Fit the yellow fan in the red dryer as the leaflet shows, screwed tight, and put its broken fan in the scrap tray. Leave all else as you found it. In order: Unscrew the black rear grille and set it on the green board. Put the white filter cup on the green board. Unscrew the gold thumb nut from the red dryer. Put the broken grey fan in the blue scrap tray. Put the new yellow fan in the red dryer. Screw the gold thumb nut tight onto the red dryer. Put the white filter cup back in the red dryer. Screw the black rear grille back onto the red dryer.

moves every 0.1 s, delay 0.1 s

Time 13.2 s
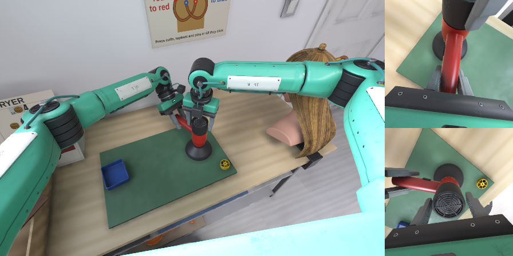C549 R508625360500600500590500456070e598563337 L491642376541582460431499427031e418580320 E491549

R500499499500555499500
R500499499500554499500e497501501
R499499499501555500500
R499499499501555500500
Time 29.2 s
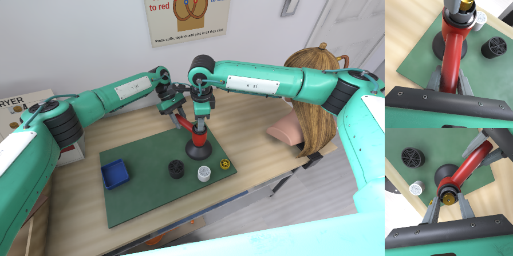C549 R508623360500600500492500600039e598569337 L491642376541582460431499427031e418580320 E491549

hold
R500500498
R500501498501500500476
hold
hold
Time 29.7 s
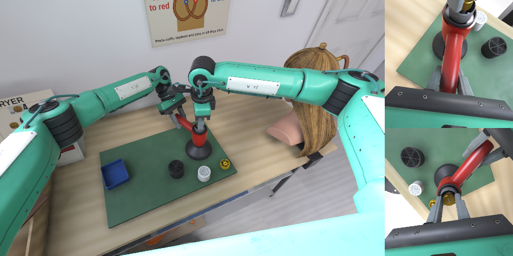C549 R508624360500600501492499600024e598570336 L491642376541582460431500427031e418580320 E491549

hold
R500499498500496500500
R500499498500476500500e498495501
R500499498500453500500
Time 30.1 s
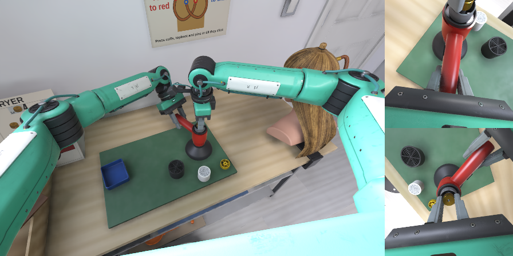C549 R508624360500600501486499599024e598570336 L491642376541582460431499427031e418580320 E491549

R500499498500442500500
R500499498500441500500
R500499498500440500500
R500499498500441500500
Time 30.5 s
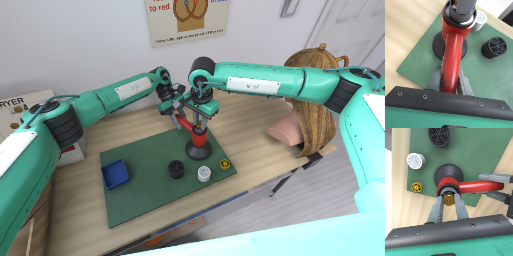C549 R508624360500600501416500555024e598568337 L491642376541582460431499427031e418580320 E491549

R500499498500441500500
R500499498500440500500e499494501
R500499498500440500500
R500499498500441500500
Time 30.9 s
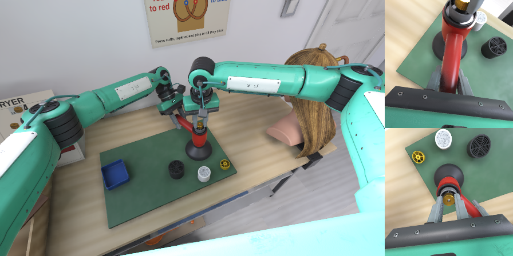C549 R508624360500600501405500470024e598566337 L491642376541582460431499427031e418580320 E491549

R500499498500441500500
R500499498500441500500
R500499498500440500500
R500499498500440500500
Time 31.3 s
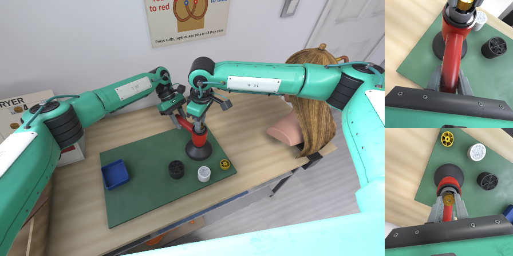C549 R508624360500600501462501407024e598565337 L491642376541582460431499427031e418580320 E491549

R500499498500441500500e498496501
R500499499500441500500
R500499499500440500500
R500499499500440500500
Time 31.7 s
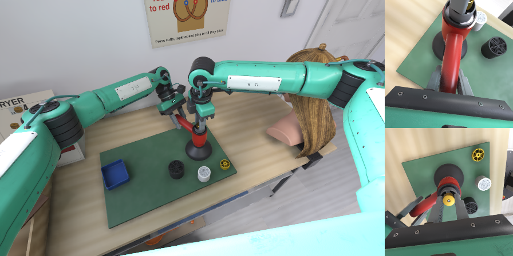C549 R508624360500600501548501412024e598563337 L491642376541582460431499427031e418580320 E491549

R500499499500442500500
R500499499500442500500e498495501
R500499499500441500500
R500499499500441500500
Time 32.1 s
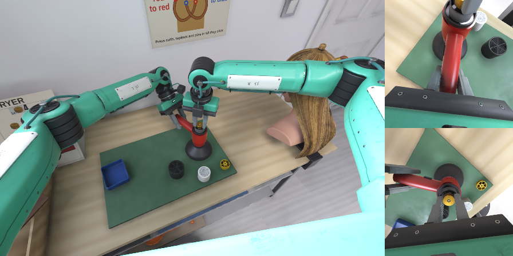C549 R508624360500600500598500482024e598562337 L491643376541582460431499427031e418580320 E491549

R500499499500441500500
R500499499500441500500
R500499499500442500500
R500499499500449500510
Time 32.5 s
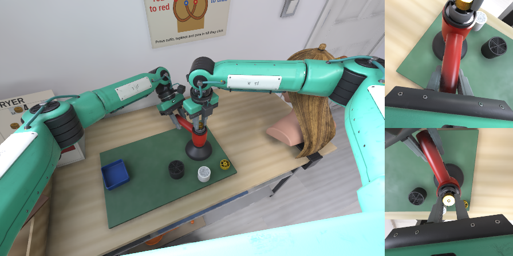C549 R508624360500600500577500564024e598561337 L491643376541582460431499427031e418580320 E491549

R500499499500490500500
R500499499500534500500e500500500
R499499499500555500500
R499499498500560500500
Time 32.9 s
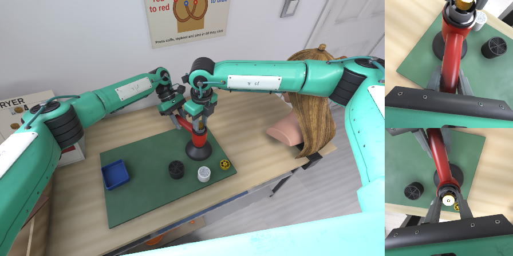C549 R508625360500600500580500560034e598562337 L491643376541582460431499427031e418581320 E491549

R499500498500559500500
R500499499500560500500e500503500
R500499499500559500500
R500499499500560500500
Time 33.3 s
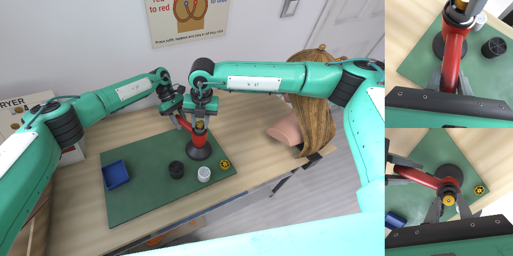C549 R508625360500600500597500476034e598563337 L491643376541582460431499427031e418580320 E491549

R500499499500559500500e497501501
R500499499500558500500
R499499499500559500500
R499499499500560500500
